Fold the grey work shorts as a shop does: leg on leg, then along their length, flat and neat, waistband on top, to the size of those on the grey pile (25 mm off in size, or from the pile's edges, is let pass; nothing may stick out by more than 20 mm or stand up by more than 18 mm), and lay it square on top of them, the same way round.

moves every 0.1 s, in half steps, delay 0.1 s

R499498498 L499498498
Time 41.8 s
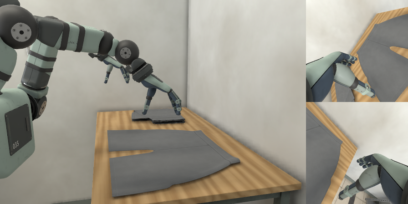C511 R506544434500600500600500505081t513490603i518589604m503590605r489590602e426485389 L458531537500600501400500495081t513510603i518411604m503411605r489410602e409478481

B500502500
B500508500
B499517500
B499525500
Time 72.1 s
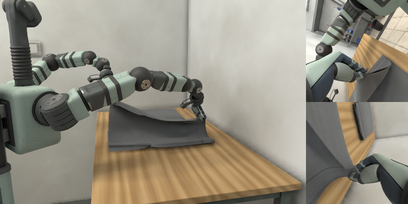C511 R559581546543590498486509599000t515531606i517546606m505542607r490538602e488523477 L452555537528595490481516597000t510469606i520459605m506457608r490462603e368511577

R494510507496500499500 L490532530492500498500
R496510507495500497500 L490534530492500498500
R496510507495502497500 L490534528492500498500
R495510505495502497500 L489536526492500498500
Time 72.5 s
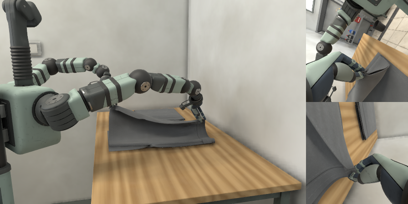C511 R559584548545589494487513598000t515531606i517546606m505542607r490538602e487526480 L450562544530594485481521596000t510469605i520459605m506456608r490462603e364517581

R497510503495502497500 L489538526492500498500
R497510505495500497500 L489536524492500498500e496534514
R495510505497500497500 L491538525494500498500e499534512
R495510505497502497500 L492538523494500498500
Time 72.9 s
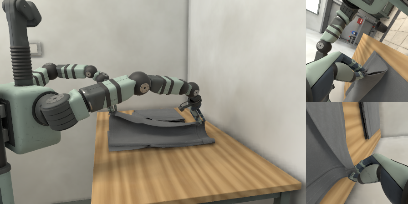C511 R559587549546588490488517598000t515531606i517546606m505542607r490538602e486528484 L449571549531593479481527594000t510469605i520459605m506456608r490462603e362523584

R495508503495502497500 L491538518494500500500
R495508503495500497500 L493536517492500498500
R496510501497500497500 L493536517492500498500
R498508501496502499500 L494534515494500498500
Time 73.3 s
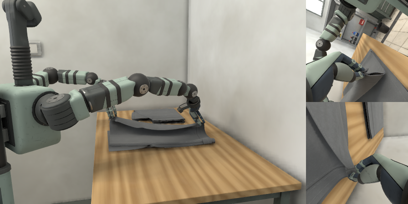C511 R558589550548587487489521597000t515531606i517546606m505542607r490538602e486530486 L447579554532591474482532593000t510469605i520459605m506456608r490462603e361529586

R498506501496502499500 L494532513496500499500
R496508501497500497500 L495532511496498499500
R496506501497500497500 L495528509494500498500
R494506498 L496524507
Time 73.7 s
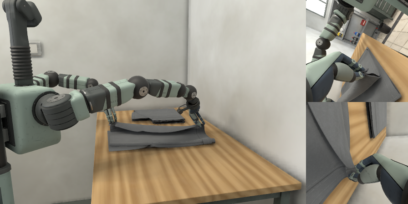C511 R559591551549586484490523597000t515531606i517546606m505542607r490538602e485533488 L447587557533590471481536591000t510469605i520459605m506456608r490462603e361534587

L497514503498500499500
R497498497
hold
hold
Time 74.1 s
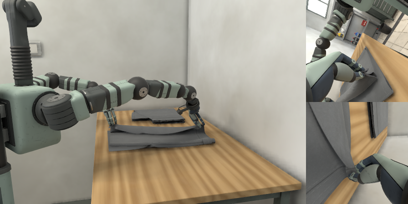C511 R558592551549585484490524597000t515531605i517546606m505542607r490538602e485533489 L446589557533589470482538591000t510469605i520459605m506456608r490462603e361536587

hold
hold
R497500495 L499498498
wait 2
R495498495
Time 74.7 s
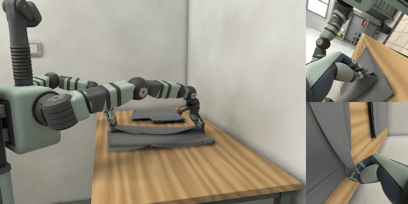C511 R559592551549585484490524597000t515531605i517546606m505542607r490538602e485534489 L447589557533589470482537591000t510469605i520459605m506456608r490462603e361536587

hold
hold
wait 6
R497494495 L500492492
R496492491 L502484486502500501500
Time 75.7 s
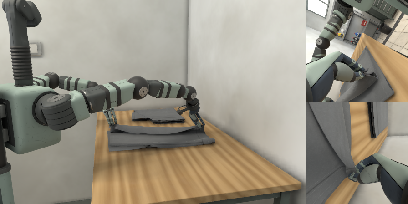C511 R558592551549585484490524597000t515531605i517546606m505542607r490538602e485533489 L447589557533589470482537591000t510469605i520459605m506456608r490462603e361536587

R497490487502500501500 L501478482504500501500
R500486485 L501476480
R500486485502500501500 L504474478504500501500
R498486485504498501500 L504472478504500501500
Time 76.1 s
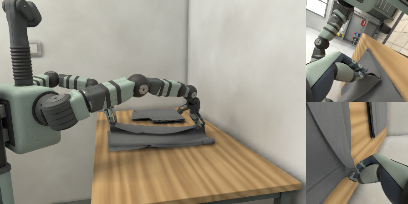C511 R559591549549586484490523597000t515531605i517546606m505542607r490538602e485530487 L447585554532590471482536592000t510469605i520459605m506456608r490462603e361534587

R498486483503498503500 L503470474504500501500
R499486481503500503500 L503468472504500499500
R499484479 L506468470504500499500
R499484479504500501500 L506466469506500502500e512488495
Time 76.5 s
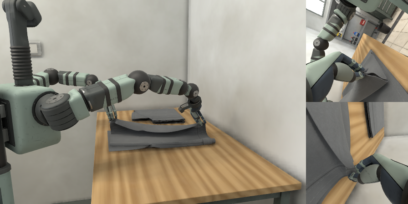C511 R559588546548587487489521597000t515531605i517546606m505542607r490538602e486526483 L449579549532591474481533593000t510469605i520459605m506456608r490462603e362530586

R502482478503500503500 L505464464506500502500
R502482476503498503500 L506464462506500502500
R502482476504498501500 L506464462504500501500
R500482475504500501500 L506462460504500501500
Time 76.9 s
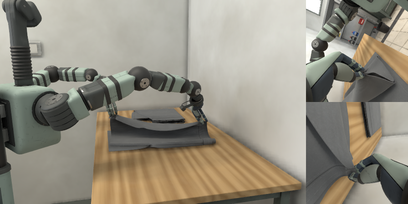C511 R560585541546588489488518598000t515531605i517546606m505542607r490538602e487523479 L450572541531593478481529594000t510469605i520459605m506456608r490462603e364526584

R501482473503500503500 L507460458506500502500
R501482473503498503500 L507460456506500500500
R501482471503498503500 L506462454506500500500
R501480471504500501500 L506462454506500502500
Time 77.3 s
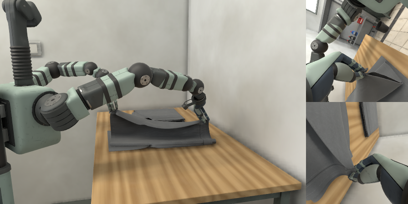C511 R561581536545589492487515598000t515531605i517546606m505542607r490538602e488519473 L453564533530594482481525595000t510469605i520459605m506456608r490462603e368521581

R501482471504500501500 L508462455506500502500
R502482469504498501500 L508462455506500500500
R502482469 L506462454506500500500
R501482471501500502500 L507462452506500502500
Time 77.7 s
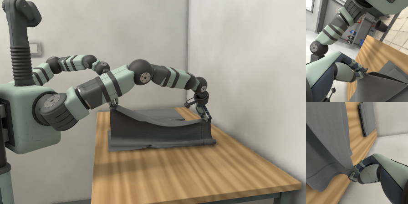C511 R562578530544590495486512598000t515531605i517546606m505542607r490538602e489516467 L455555523529595486481520596000t510469605i520459605m506456608r490462603e372514576

R501482471503500503500 L507466452506500502500
R502484469504498501500 L508468455506500500500
R501484471504498501500 L507468456504500499500e524484471
R499484473 L505470458504500501500e524484471
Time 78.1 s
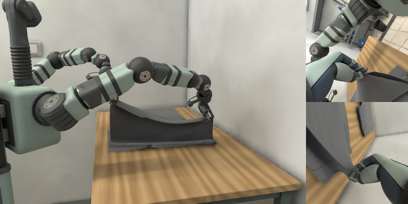C511 R563574524543590498485510598000t515531605i517546606m505542607r490538602e489514462 L457548512528595491480515597000t510469605i520459605m506456608r490462603e377508569

R500486475502500501500 L505472460504500501500e521480468
R500488475502500501500 L504472462504500499500e519480468
R500488475502498501500 L503474464504500499500
R500488477502498501500 L505478466504500501500
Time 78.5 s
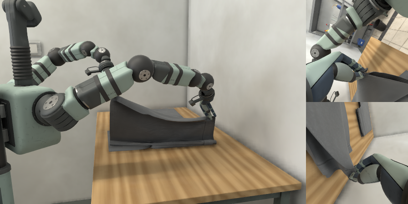C511 R564572518542591499484508598000t515531605i517546606m505542607r490538602e489512457 L459542504528596494480512597000t510469605i520459605m506456608r490462603e381504563

R499490479502500501500 L504480470
R500490484502500501500 L503482474502500501500
R498492491 L498488485
hold
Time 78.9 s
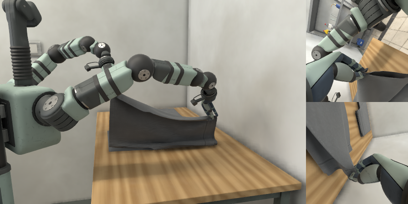C511 R565570514542591501484506598000t515531605i517546606m505542607r490538602e489512454 L461538497527596496480509598000t510469605i520459605m506456608r490462603e384500557

hold
hold
hold
hold
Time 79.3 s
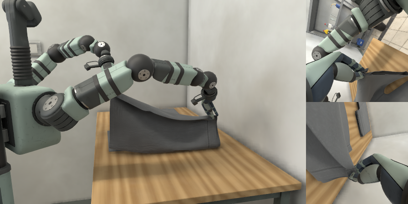C511 R565570514542591501484506598000t515531605i517546606m505542607r490538602e489512454 L461537496527596496480509598000t510469605i520459605m506456608r490462603e384500556

hold
R498496501
hold
hold
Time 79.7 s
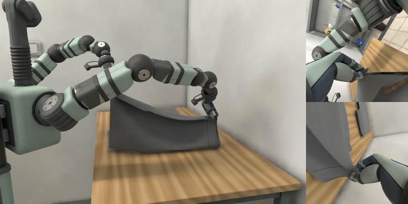C511 R565570514542591501484506598000t515531605i517546606m505542607r490538602e489512454 L461537496527596496480509598000t510469605i520459605m506456608r490462603e384500556

hold
hold
hold
hold
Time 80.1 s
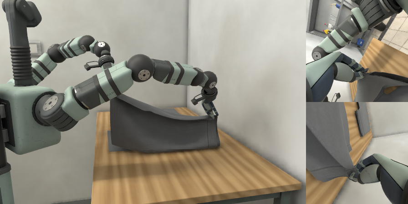C511 R565570514542591501484506598000t515531605i517546606m505542607r490538602e489512454 L461537496527596496480509598000t510469605i520459605m506456608r490462603e384500556

hold
R496498499
hold
hold
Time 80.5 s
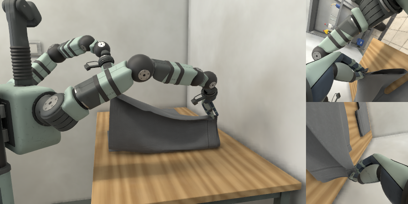C511 R565570514542591501484506598000t515531605i517546606m505542607r490538602e489512454 L461537496527596496480509598000t510469605i520459605m506456608r490462603e384500556

hold
hold
hold
hold
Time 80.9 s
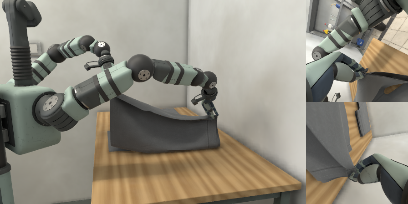C511 R565570514542591501484506598000t515531605i517546606m505542607r490538602e489512454 L461537496527596496480509598000t510469605i520459605m506456608r490462603e384500556

hold
hold
hold
hold
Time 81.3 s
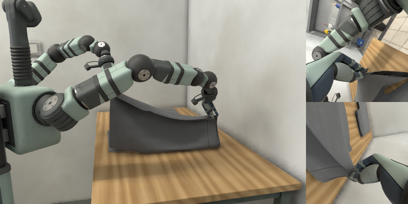C511 R565570514542591501484506598000t515531605i517546606m505542607r490538602e489512454 L461537496527596496480509598000t510469605i520459605m506456608r490462603e384500556

hold
hold
hold
hold
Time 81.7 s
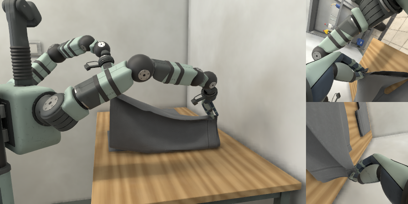C511 R565570514542591501484506598000t515531605i517546606m505542607r490538602e489512454 L461537496527596496480509598000t510469605i520459605m506456608r490462603e384500556

hold
hold
hold
hold
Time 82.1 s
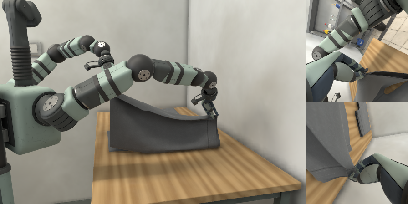C511 R565570514542591501484506598000t515531605i517546606m505542607r490538602e489512454 L461537496527596496480509598000t510469605i520459605m506456608r490462603e384500556

hold
hold
hold
hold
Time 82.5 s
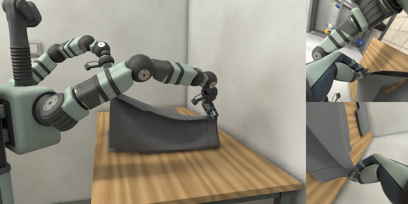C511 R565570514542591501484506598000t515531605i517546606m505542607r490538602e489512454 L461537496527596496480509598000t510469605i520459605m506456608r490462603e384500556

hold
hold
hold
hold
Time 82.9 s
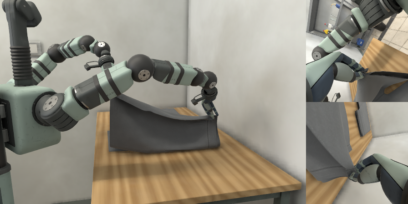C511 R565570514542591501484506598000t515531605i517546606m505542607r490538602e489512454 L461537496527596496480509598000t510469605i520459605m506456608r490462603e384500556

R496500499 L495506495
R497504497 L496512491
R497508497 L496514491
R497508497 L496514493
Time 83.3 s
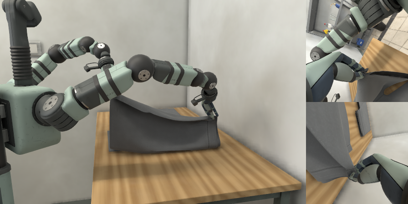C511 R565570513542591501484506598000t515531605i517546606m505542607r490538602e490512454 L461539495527596496480509598000t510469605i520459605m506456608r490462603e385500556

R496506499498500499500 L495514495
R496506499 L495512497499500498500
R496504499 L494510500
R496504501498500499500 L493508502498500499500
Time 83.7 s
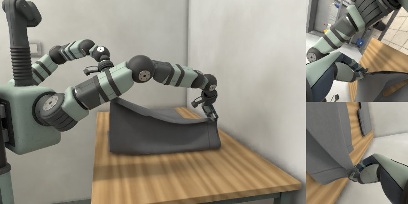C511 R565573513542591501484507598000t515531605i517546606m505542607r490538602e490512454 L460542494528596496480510598000t510469605i520459605m506456608r490462603e385502557

R495504505 L492508508496500499500
R495504511496500499500 L491508516496500499500
R493502519494500498500 L489506526496500499500
R491502525494500498500 L489504534496500499500
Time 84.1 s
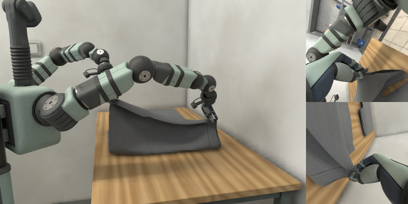C511 R565574515542591498483509598000t515531605i517546606m505542607r490538602e490513456 L459544497528596494480512597000t510469605i520459605m506456608r490462603e384504561

R491502527496500499500 L487504540496500499500
R493502527496500499500 L487506540494500498500
R494504523496500499500 L488508538494500498500e486524529
R492506523496500499500 L488510538496500499500
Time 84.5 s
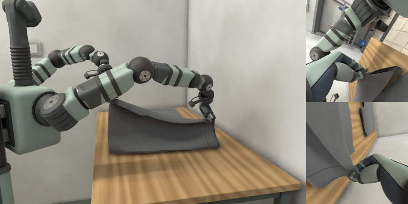C511 R564575521542590495483513598000t515531605i517546606m505542607r490538602e489514461 L457546505529595490480516597000t510469605i520459605m506456608r490462603e380507567

R492506521497500497500 L488514536496500499500
R492506521497500497500 L489518534496500499500
R492508521497502497500 L489520534496500499500
R492510521497502497500 L489524534496500499500
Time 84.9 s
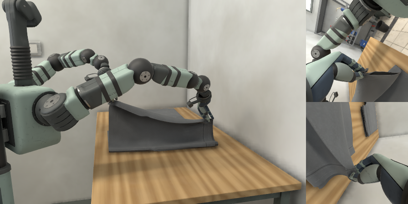C511 R563577525544590493484516597000t515531605i517546606m505542607r490538602e489515466 L456550513529595487480520596000t510469605i520459605m506456608r490462603e376511572

R492510521497500497500 L489530534494500498500
R493512519497500497500 L489532534494500498500
R493512519497502497500 L489532534496500499500
R493510519497502497500 L489532534496500499500
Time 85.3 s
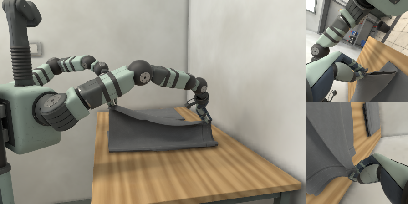C511 R562580530545589490485519597000t515531605i517546606m505542607r490538602e488517470 L454557521530594483481524595000t510469605i520459605m506456608r490462603e372516577

R493512519497500497500 L489534534494500498500
R493510519497500497500 L491534535494500498500
R493510519 L491534535496500499500
R493510517497502497500 L489532532496500499500
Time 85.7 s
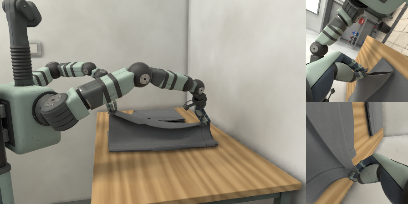C511 R561583534547588487486522597000t515531605i517546606m505542607r490538602e488519475 L452564529531593479481527594000t510469605i520459605m506456608r490462603e368522581

R494510515 L490530530496500499500
R494510515497500497500 L490528530494500498500e491530512
R494508515497500497500 L492528529494500498500
R494508515496500499500 L492528529496500499500
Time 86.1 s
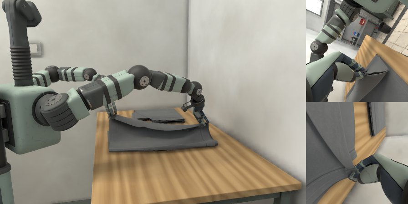C511 R561586538548586485487524596000t515531605i517546606m505542607r490538602e487522479 L451571535532592476481531593000t510469605i520459605m506456608r490462603e365527584

R494508513496500499500 L490528528496500499500
R494508513495500497500 L491526527494500498500
R493508512 L491528525494500498500
R493508512496500499500 L493526525496500499500
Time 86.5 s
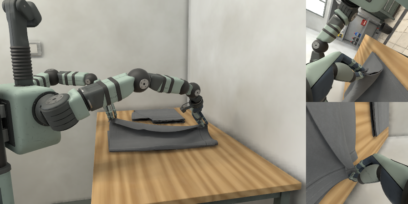C511 R560588541549585482487528595000t515531605i517546606m505542607r490538602e486525483 L449578542532590472481535592000t510469605i520459605m506456608r490462603e363531586

R495508511496500499500 L493526525496500499500
R495508511497502497500 L492526523496500499500
R495508509 L492524521496500499500
R494504509497500497500 L492524521496500499500
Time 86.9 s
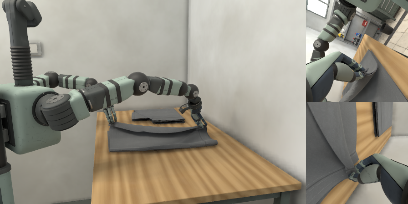C511 R560591544550584479488530595000t515531605i517546606m505542607r490538602e485529486 L448584547533589470482538591000t510469605i520459605m506456608r490462603e361535587

R494506507 L495524519496500499500
R495506509496500499500 L495522519496500501500
R496506507 L493520517496500501500
R495506505498500499500 L494520515496500499500
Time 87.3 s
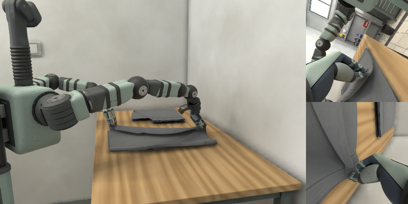C511 R560592547551583477488533594000t515531605i517546606m505542607r490538602e484533489 L447589551533588466482541589000t510469605i520459605m506456608r490462603e361538588

R494502500 L495512509
R494498498
hold
hold
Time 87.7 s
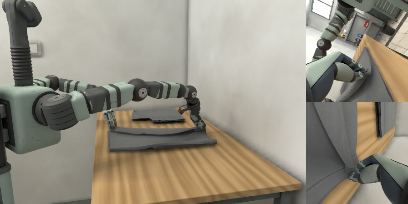C511 R559593547551583477489533594000t515531605i517546606m505542607r490538602e484535490 L447591553534588465482542589000t510469605i520459605m506456608r490462603e361540588

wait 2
R495498495
L499498498
R495498495
hold
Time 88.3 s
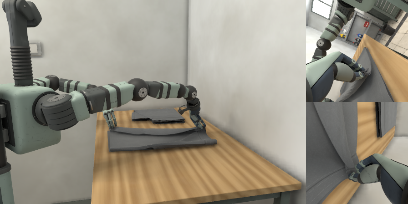C511 R559593547551583477489533594000t515531605i517546606m505542607r490538602e484535490 L447591553533588465482542589000t510469605i520459605m506456608r490462603e361540588

L498498499
R497498497
hold
hold
